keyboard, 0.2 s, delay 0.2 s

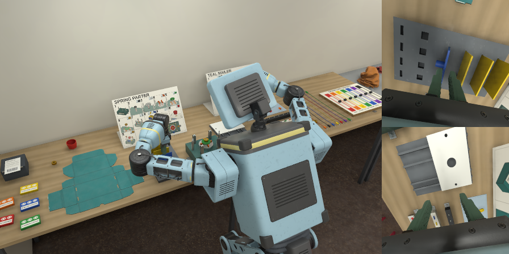R 301 1023 1656, 0 100 -1, -40 1 92, 60. L -167 1118 1329, 0 100 -2, -41 1 91, 15. Base. Camera 2002, -1 58 81, 100 1 0

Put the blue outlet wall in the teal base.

L> f4
